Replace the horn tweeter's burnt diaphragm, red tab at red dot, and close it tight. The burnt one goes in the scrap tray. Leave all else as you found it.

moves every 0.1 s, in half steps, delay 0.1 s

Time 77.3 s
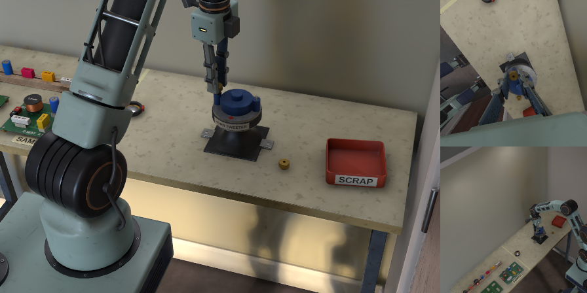C540 R494694542500600500532500595023e480580467

R500500498500382502500
R500500498500382500500
R500500498500380500500
R500500498498382502500
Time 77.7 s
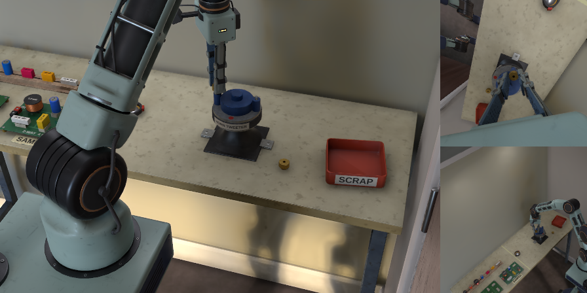C540 R494694542500600500446500584023e487582465

R500500498500384500500
R500500498500390500500
R500500500498432500500
hold
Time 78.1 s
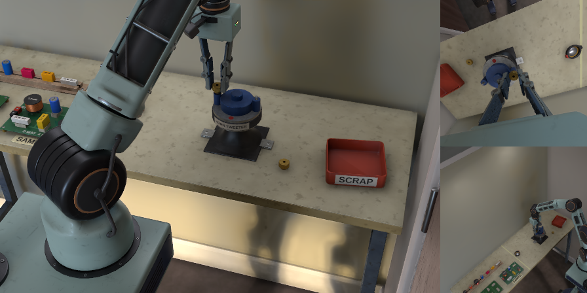C540 R494694542500600500404500526023e493585463

hold
R500500500500500500500
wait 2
R500500500500512500510
R500500500500528500508
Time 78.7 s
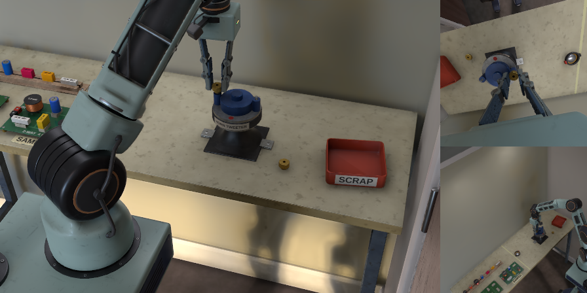C540 R494694542499600500403499526023e493584463

R500500500500564500500
R500500500498598500500
R498500500498614500500
R500500500500618500500
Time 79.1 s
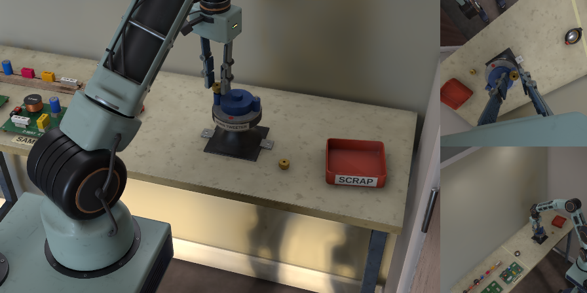C540 R494694542499600499424500565031e490583465

R500500500500616500500
R500498500500618498500
R500500500500618498500
R500500500500618500500
